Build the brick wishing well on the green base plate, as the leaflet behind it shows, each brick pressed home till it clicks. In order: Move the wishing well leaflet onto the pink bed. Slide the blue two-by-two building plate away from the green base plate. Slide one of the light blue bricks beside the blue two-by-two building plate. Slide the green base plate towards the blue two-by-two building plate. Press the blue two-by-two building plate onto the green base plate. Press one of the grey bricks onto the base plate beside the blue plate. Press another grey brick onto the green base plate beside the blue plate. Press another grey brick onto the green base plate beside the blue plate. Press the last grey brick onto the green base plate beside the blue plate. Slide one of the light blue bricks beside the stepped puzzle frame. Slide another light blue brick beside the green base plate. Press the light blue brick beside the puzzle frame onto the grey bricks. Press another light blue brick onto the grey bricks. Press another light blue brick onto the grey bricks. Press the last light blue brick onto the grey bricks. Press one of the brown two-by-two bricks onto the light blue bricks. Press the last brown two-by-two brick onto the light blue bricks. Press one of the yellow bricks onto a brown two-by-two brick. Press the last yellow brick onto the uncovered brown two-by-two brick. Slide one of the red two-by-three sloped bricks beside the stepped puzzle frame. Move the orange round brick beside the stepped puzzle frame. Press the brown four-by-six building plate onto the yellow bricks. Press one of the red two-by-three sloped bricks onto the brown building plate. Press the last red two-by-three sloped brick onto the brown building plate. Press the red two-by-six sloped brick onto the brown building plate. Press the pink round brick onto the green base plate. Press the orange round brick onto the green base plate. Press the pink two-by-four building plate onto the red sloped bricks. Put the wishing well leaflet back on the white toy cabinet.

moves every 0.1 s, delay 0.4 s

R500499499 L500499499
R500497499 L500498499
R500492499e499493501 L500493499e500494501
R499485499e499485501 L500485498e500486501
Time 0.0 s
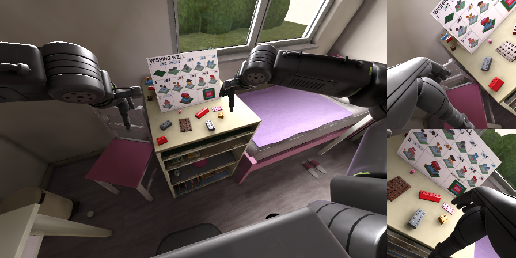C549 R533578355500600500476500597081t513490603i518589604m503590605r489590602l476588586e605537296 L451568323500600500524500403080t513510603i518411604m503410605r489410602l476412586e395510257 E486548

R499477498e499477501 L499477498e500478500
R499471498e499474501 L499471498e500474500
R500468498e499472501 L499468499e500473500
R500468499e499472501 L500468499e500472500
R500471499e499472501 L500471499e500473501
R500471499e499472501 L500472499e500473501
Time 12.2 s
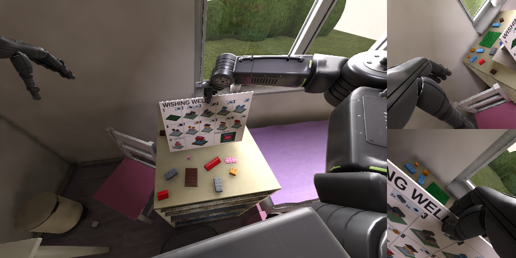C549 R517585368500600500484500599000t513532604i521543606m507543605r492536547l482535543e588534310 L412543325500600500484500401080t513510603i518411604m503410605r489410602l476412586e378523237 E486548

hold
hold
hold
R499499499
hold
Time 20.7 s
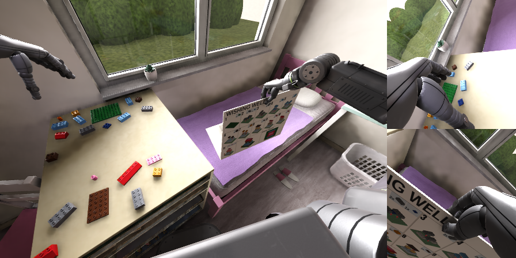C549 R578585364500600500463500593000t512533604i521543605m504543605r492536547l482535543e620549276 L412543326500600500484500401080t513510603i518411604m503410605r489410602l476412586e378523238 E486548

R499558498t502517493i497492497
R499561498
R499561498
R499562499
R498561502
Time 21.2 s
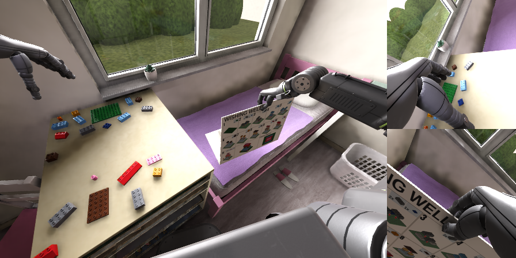C549 R577596365500600500463500593000t512533604i521543605m504543605r492536547l482535543e620551276 L412543326500600500484500401080t513510603i518411604m503410605r489410602l476412586e378523238 E486548

R496559507500500500500
R490549522497500498500
R485537536493500497500
R482524542491500496500
R483515538490500495500
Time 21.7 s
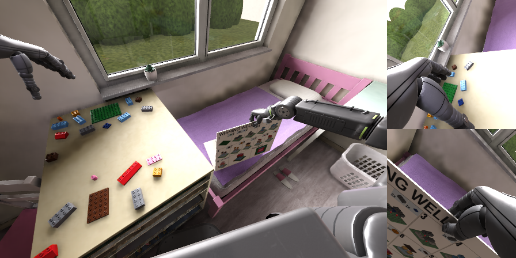C549 R577621365500600500463500593000t512533604i520543605m504543605r492536547l482535543e618554281 L412543326500600500484500401080t513510603i518411604m503410605r489410602l476412586e378523238 E486548

R488508525i498491496
R494503512497500498500
hold
hold
hold
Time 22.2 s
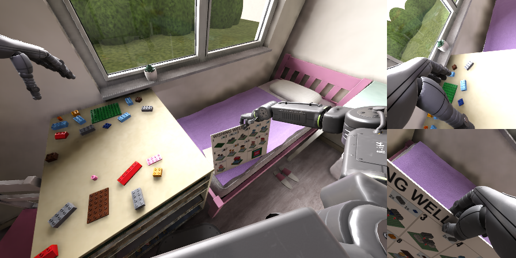C549 R572639378504599490463511592000t512533604i520543605m504543605r492536547l482535543e604558300 L412543326500600500484500401080t513510603i518411604m503410605r489410602l476412586e378523237 E486548

hold
hold
R499498499
hold
R499497499
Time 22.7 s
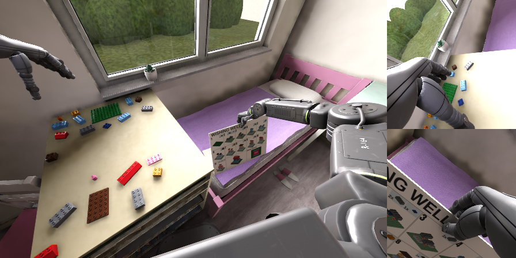C549 R571641381505599487463514592000t513533604i521543605m504543605r492536547l482535543e600559304 L412543325500600500484500401080t513510603i518411604m503410605r489410602l476412586e378523237 E486548

hold
R499498500i496490496
hold
hold
R497502506497500499500t501509497i500495498m500496498
R494505514495500498500t501500500i502500500m500499500
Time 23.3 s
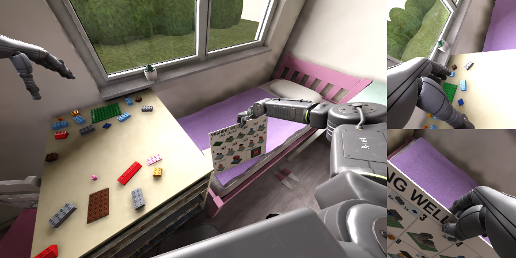C549 R571640381505599487463514592000t513533604i521543605m504543606r492536547l482535543e600559304 L412543325500600500484500401080t513510603i518411604m503410605r489410602l476412586e378523237 E486548

R491508519493500497500t500499500i501501500m500501500
R491509520493500497500t500498500i500501500m500501500
R492508516495500497500i500502499m500502499
R494507511496500498500t500499500i500503500m500503500
R497506506t501495499i500510500m500510500r500500502l500499503
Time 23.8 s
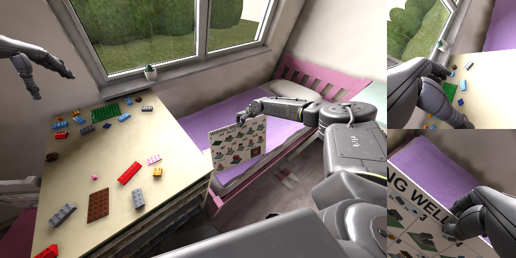C549 R569642384507598483463518591000t512531604i520545606m504544606r492536547l482535543e597560306 L412543326500600500484500401080t513510603i518411604m503410605r489410602l476412586e378523238 E486548

R499504503t502489499i500515500m501514500r500499503
R498497505t502485498i500518500m501518500r500498506l501498505
R497486508t502486498i500514500m501514500l500500503
R495471512t502490498r500500503l500500503e491487506
R494458514r500500502e490481506
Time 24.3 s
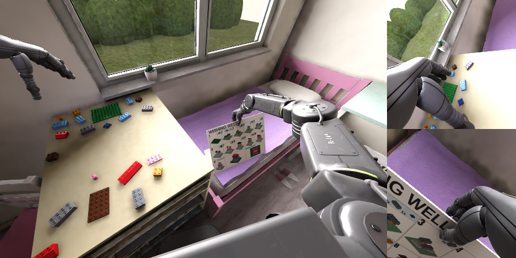C549 R567644390510597476464526590014t511522605i520549605m504549606r492536547l482535543e585565314 L412543326500600501484501401080t513510603i518411604m503410605r489410602l476412586e378523238 E486548

R495449511t500503501e495477505
R497444506t499507502r500500502l501499502e502473501
R499443501e508472498
R501445499e507474498
R500454498e504478498
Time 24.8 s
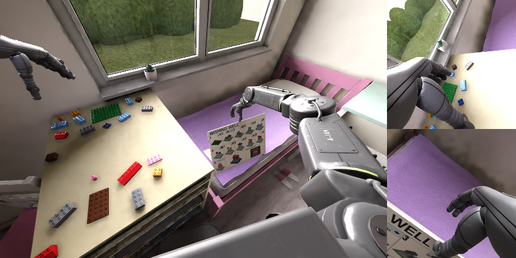C549 R565634395510597476464526590052t514503603i520567605m505568606r492534554l482534549e582562315 L412543325500600500484500401080t513510603i518411604m503410605r489410602l476412586e378523237 E486548

R500465499
R500479499
R500490499
hold
hold
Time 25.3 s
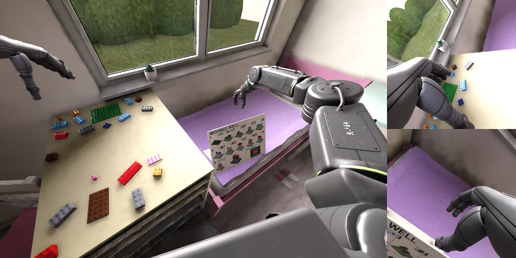C549 R565612396510597476464526590045t513510605i520568605m505568606r492534555l482533550e585550314 L412543325500600500484500401080t513510603i518411604m503410605r489410602l476412586e378523237 E486548

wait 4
R500499498
hold
R501499498
hold
hold
E502500
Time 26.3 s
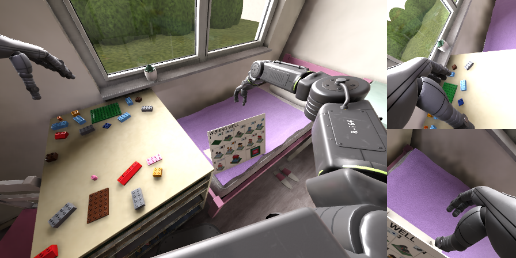C549 R565608396510597476464526590045t513510605i520568605m505568606r492534555l482533550e585548314 L412543325500600500484500401080t513510603i518411604m503410605r489410602l476412586e378523237 E486548

E518500
E548500
E581501
E606501
E613501
E600501
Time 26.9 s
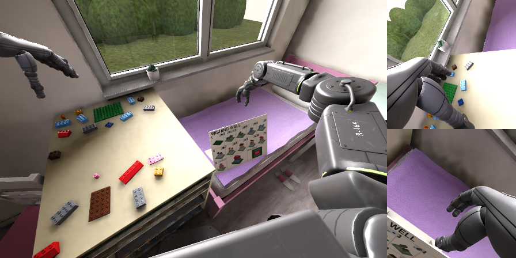C549 R568608395509597476466526590045t513510605i520568605m505568606r492534555l482533550e587548312 L413543327500600500482500402080t513510603i518411604m503410605r489410602l476412586e378523239 E487548

E569501
hold
hold
hold
hold
